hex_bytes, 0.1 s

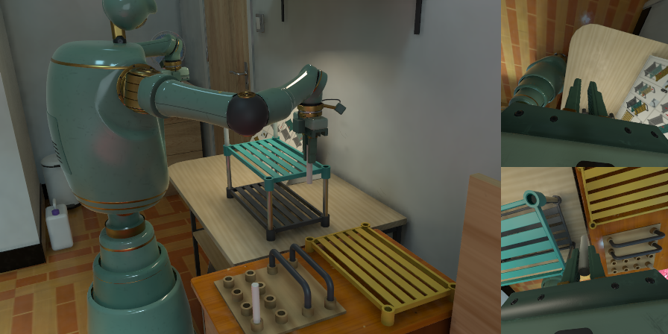R 143 444 1229, -1 100 -1, 38 -1 -92, 15. L -315 403 1875, 1 100 0, 92 -1 39, 14. Base. Camera 714, -2 35 94, 100 5 0

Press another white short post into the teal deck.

8E874E7A8800800800FFF800800800800800800E06800800800
